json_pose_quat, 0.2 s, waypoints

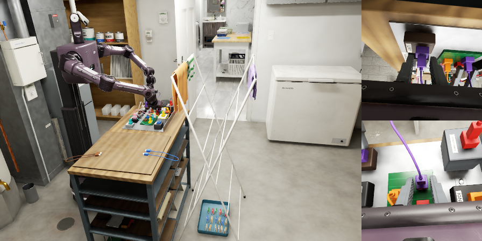R 574 93 47, 6 70 -71, 100 -8 0, 29. L 453 192 58, -5 -70 -71, 100 -8 1, 29. Base. Camera 1086 -1770 848, -16 89 -43, 99 16 -4
{"right": {"position": [0.574, 0.093, 0.047], "rotation": [0.256, -0.679, -0.628, -0.279], "gripper": 0.029}, "left": {"position": [0.453, 0.192, 0.058], "rotation": [0.261, 0.681, 0.626, -0.278], "gripper": 0.029}, "base": [0.000, 0.000, 0.000]}

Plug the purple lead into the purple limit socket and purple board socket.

{"right": {"position": [0.573, 0.089, 0.057], "rotation": [0.259, -0.679, -0.627, -0.282]}, "left": {"position": [0.453, 0.196, 0.069], "rotation": [0.262, 0.680, 0.626, -0.277]}}
